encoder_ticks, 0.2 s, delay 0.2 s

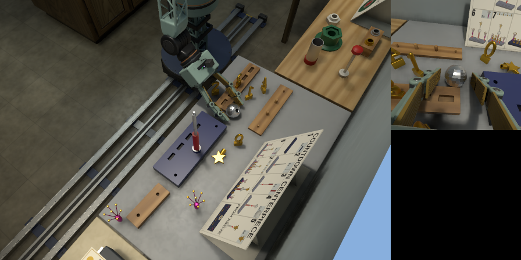R joints 59 57 116 118 48 9, 649 -584 33, 79 -2 -61, -4 -100 -1, 83. Torso joints 156. Base. Camera 980 -1179 1077, -32 36 -87, 79 61 -4
2714,2695,3363,3388,2598,2155,83,156,0,0,2048

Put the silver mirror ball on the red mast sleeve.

2714,2695,3364,3391,2599,2152,43,156,0,0,2048
